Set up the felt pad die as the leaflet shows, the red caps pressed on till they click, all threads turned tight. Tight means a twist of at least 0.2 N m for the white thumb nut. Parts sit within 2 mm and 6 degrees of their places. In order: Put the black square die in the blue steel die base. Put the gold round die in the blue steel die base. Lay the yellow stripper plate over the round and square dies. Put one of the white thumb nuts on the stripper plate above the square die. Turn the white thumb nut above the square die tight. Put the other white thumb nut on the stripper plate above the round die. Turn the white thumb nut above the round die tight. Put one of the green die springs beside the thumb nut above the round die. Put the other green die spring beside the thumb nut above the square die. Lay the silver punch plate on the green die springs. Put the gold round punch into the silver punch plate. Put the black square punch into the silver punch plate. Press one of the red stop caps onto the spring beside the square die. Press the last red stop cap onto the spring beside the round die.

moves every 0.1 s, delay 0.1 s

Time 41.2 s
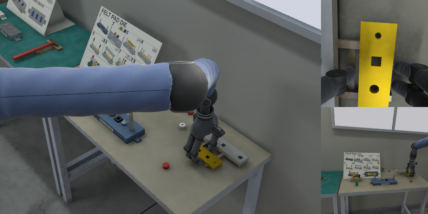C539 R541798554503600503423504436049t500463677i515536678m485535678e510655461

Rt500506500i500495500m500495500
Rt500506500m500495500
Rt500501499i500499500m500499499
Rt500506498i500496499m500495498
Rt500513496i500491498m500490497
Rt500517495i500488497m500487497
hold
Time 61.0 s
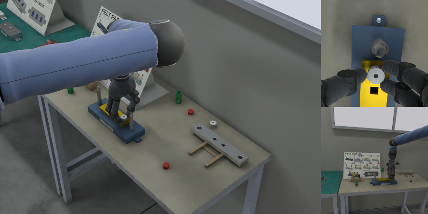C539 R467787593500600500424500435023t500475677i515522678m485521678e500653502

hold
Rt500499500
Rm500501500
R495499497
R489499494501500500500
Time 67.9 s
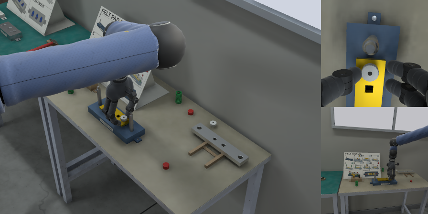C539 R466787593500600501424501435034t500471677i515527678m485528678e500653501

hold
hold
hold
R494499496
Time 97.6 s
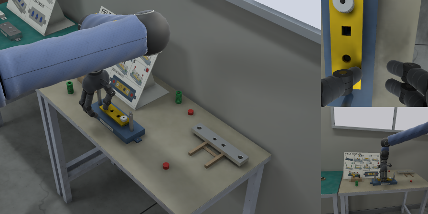C539 R438787606500600501423501436032t500473676i515527678m485528678e488654524

R501499530t500498500e487504519
R516499521
R522499507t500497501
R521497493
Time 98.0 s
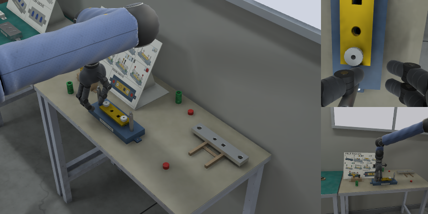C539 R440787616500600500423500436033t500472676i515527678m485528678e485655528

R515498483
R511498477
R501499475t500504499
R489499475t500507498
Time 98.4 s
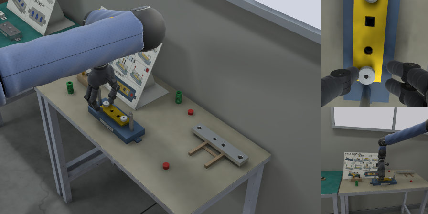C539 R447787610500600501423501436039t500466678i515527678m485528678e490654521

R476499484t500508498
R467499497t500510498
R471498515e485502524
R483499529e481499529
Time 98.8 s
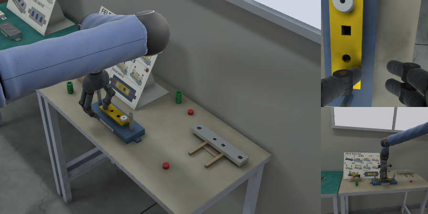C539 R438787606500600501423501436031t500474676i515527678m485528678e488655524

R501499530t500498501
R516499522t500497501
R522498507t500496501
R520498492
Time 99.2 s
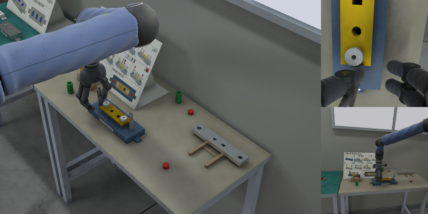C539 R440787617500600500423500436032t500473677i515527678m485528678e485655528

R515498483t500499500
R511498478
R500499475
R489499475t500506498
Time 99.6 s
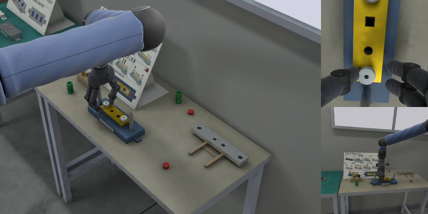C539 R447787610500600501423501436039t500466678i515527678m485528678e490654521

R476499484t500508498
R467498497t500510498e492503513
R470498514t500508498e485500524
R483499529t500502500e482502527
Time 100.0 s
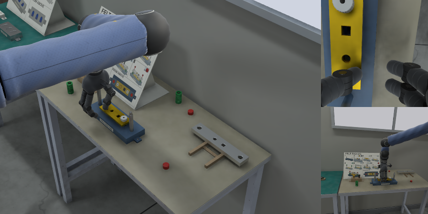C539 R438787606500600501423501436031t500473676i515527678m485528678e488654524

R501500530t500498501
R516498522t500496501
R522498507
R520498493
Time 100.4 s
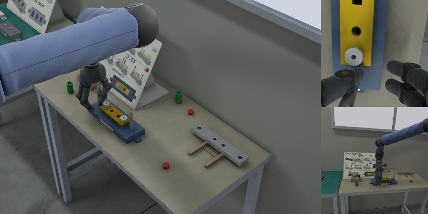C539 R440787616500600500423500436033t500472676i515527678m485528678e485655528

R516498491
R514498498
R509499503
hold
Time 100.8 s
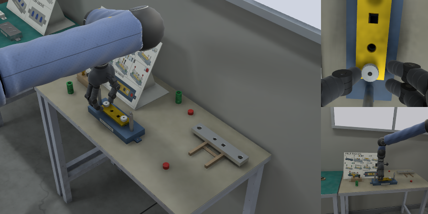C539 R447787615500600501423500436034t500470677i515527678m485528678e487655525

hold
hold
R498498498
R494497495
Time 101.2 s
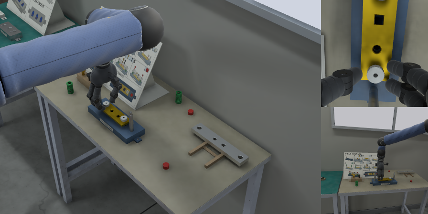C539 R448787615500600500423500436034t500471677i515527678m485528678e487655525

R490497491
R494498485
R500499479
R496499475t500506499
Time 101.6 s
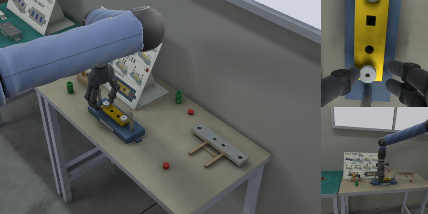C539 R446787611500600501423501436039t500465678i515527678m485528678e490654522

R485499477499500500500t500508499
R473499489t500509499
R468499503t500508498
R476499520e483499526
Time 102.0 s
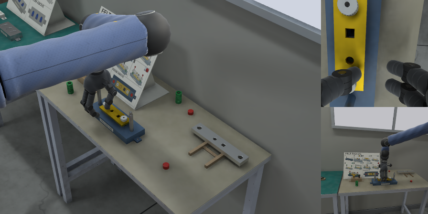C539 R440787605500600501423501436032t500473677i515527678m485528678e489655522

R491500530t500499500
R509499528t500497501
R520500516t500496501
R523497501
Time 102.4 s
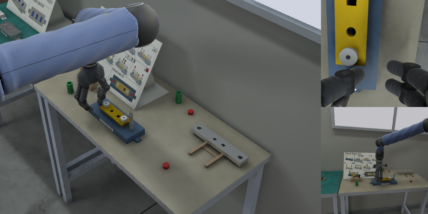C539 R439787615500600499423500436032t500473676i515527678m485528678e484655529

R518497488
R513498480
R508499476t500503499
R496499475t500506499
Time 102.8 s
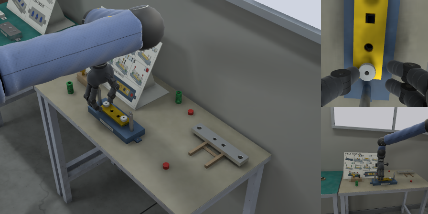C539 R446787611500600500423500436039t500466678i515527678m485528678e489654522

R484499478t500507498
R472499489t500508498
R468499503t500508498
R475499520e484501524
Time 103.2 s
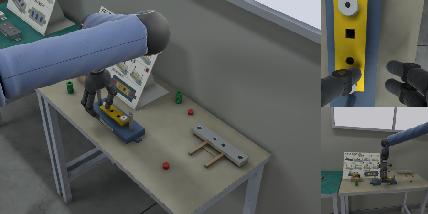C539 R440787605500600500423501436032t500473676i515527678m485528678e489655522

R490499531t500499501e482500527
R507498528t500497501e490499517
R519498517
R522497501t500498500
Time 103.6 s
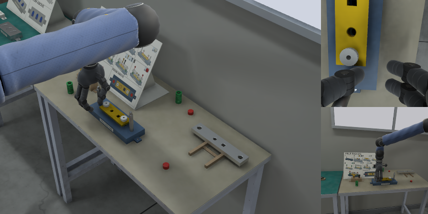C539 R439787615500600499423500436032t500473676i515527678m485528678e484654529

R519497489
R513499480t500499500
R508500475
R496500474t500505499
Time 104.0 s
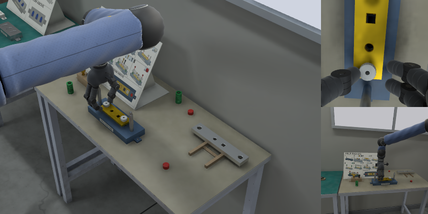C539 R446787611500600500424500436039t500466677i515527678m485528678e489654522

R484499477t500507499
R472499490t500507499e496502506
R467499504t500507499e489503517
R475499521e484504524
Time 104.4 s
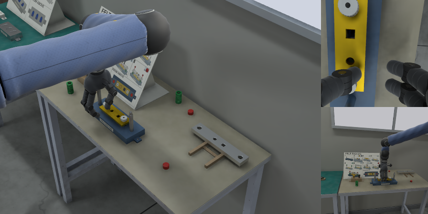C539 R440786605500600500423500436033t500472676i515527678m485528678e489654523

R490501529t500499500e484506523
R508497528e489500516
R519498517t500497500
R522497501
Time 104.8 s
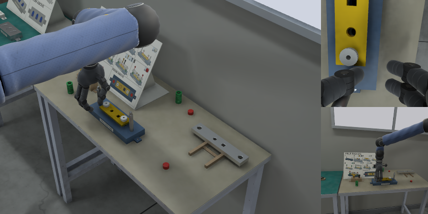C539 R439787615500600499423500436033t500472676i515527678m485528678e484654529

R518498488
R512498480
R506499475t500503500
R495499472t500506499
